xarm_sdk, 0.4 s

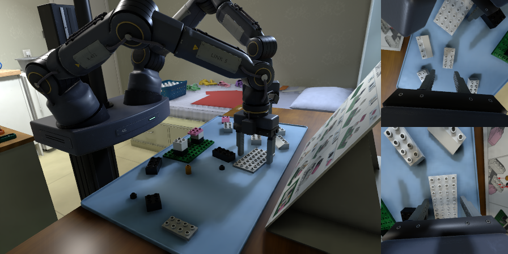R 593 19 23, 0 0 -100, 99 -15 0, 78. L 551 180 78, 0 0 -100, -93 -36 0, 46. Base. Camera 801 -587 346, -53 77 -34, 83 55 -7
right.set_servo_cartesian([593.2, 19.1, 23.3, -180.0, -0.1, 81.1])
right.set_gripper_position(601)
left.set_servo_cartesian([551.0, 180.2, 77.8, 179.9, -0.1, -69.1])
left.set_gripper_position(354)
base.move(0.0, 0.0, 0.0)

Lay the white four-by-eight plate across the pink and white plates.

right.set_servo_cartesian([593.4, 19.3, 19.2, -180.1, -0.1, 81.1])
right.set_gripper_position(292)
left.set_servo_cartesian([551.0, 180.2, 77.8, 180.0, 0.0, -69.1])
